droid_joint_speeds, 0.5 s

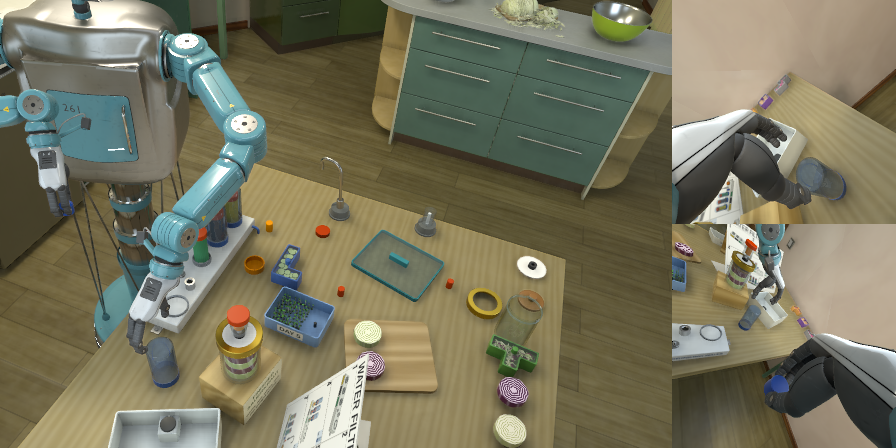R joints 84 18 -85 125 47 -95 86, 376 12 280, 0 0 -100, 96 28 0, 22, tips 17 25 124, 21 63 125, 4 62 124. L joints 82 39 -92 67 77 -43 14, 629 255 188, 0 0 -100, -94 33 0, 75, tips 15 -2 124, 21 -92 125, 4 -92 125. Torso joints 438. Base. Camera 1276 553 1146, -72 6 -69, -1 100 9

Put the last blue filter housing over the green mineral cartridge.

[0.00, 0.00, 0.00, 0.00, 0.00, 0.00, 0.00, 0.92, -0.002, 0.000, 0.000, 0.000, 0.000, 0.000, 0.000, 0.000, 0.000, -0.08, -0.01, 0.00, -0.04, -0.04, 0.07, 0.01, 0.09, 0.000, 0.006, 0.000, 0.000, -0.005, 0.000, 0.000, -0.006, 0.000, 0.000, 0.000, 0.000, 0.000]
